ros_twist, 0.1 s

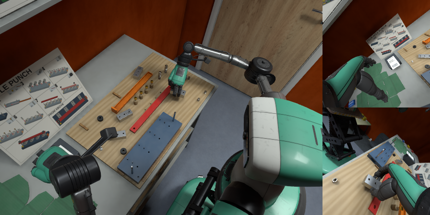R 486 -281 918, -1 1 -100, -23 97 1, 25, tips 15 27 124, 23 66 125, 6 66 125, -10 41 57, -22 41 52. L 491 338 1221, 0 0 -100, -100 0 0, 96, tips 15 12 123, 21 -106 124, 4 -106 125, -13 -107 122, -28 -104 102. Base. Camera 228 393 1813, 25 -50 -83, -83 -55 8

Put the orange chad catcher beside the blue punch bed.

right_twist: {linear: {x: 0.105, y: -0.211, z: -0.005}, angular: {x: 0.01, y: 0.01, z: -1.28}}
right_gripper: {position: 0.010}
right_thumb: {thumb_x: 0.000, thumb_y: 0.000, thumb_z: 0.000}
right_index: {index_x: 0.000, index_y: 0.000, index_z: 0.000}
right_middle: {middle_x: 0.000, middle_y: 0.000, middle_z: 0.000}
right_ring: {ring_x: 0.000, ring_y: 0.000, ring_z: 0.000}
right_little: {little_x: -0.003, little_y: 0.008, little_z: -0.018}
left_twist: {linear: {x: 0.000, y: 0.000, z: 0.000}, angular: {x: 0.00, y: 0.00, z: 0.00}}
left_gripper: {position: 0.096}
left_thumb: {thumb_x: 0.000, thumb_y: 0.000, thumb_z: 0.000}
left_index: {index_x: 0.000, index_y: 0.000, index_z: 0.000}
left_middle: {middle_x: 0.000, middle_y: 0.000, middle_z: 0.000}
left_ring: {ring_x: 0.000, ring_y: 0.000, ring_z: 0.000}
left_little: {little_x: 0.000, little_y: 0.000, little_z: 0.000}
cmd_vel: {linear: {x: 0.000, y: 0.000}, angular: {z: 0.00}}
